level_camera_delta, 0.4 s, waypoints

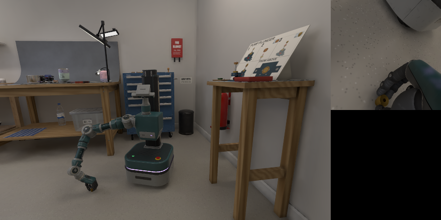R -616 862 1079, 0 100 -1, 95 0 30, 14, tips 14 30 125, 24 58 126, 6 61 126, -10 40 66, -21 39 60. Base. Camera 884, 0 20 98, 100 2 0

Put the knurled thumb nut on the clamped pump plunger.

R500484500500500500486t502512497i499497497m500494497r500500495l501500495 B500500500
